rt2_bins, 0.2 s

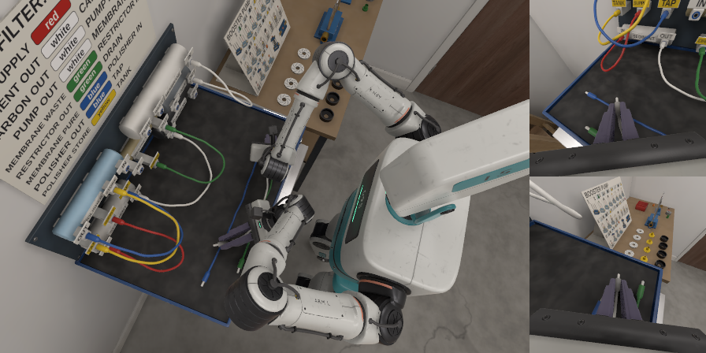R 426 -200 17, 21 -68 -70, -95 -30 0, 12. L 426 176 48, 58 41 -71, 58 -81 0, 12. Base. Camera 343 349 1030, 5 -38 -92, -93 -36 10

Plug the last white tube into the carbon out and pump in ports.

0 132 129 139 129 128 139 255 131 126 130 128 128 119 255 128 128 128
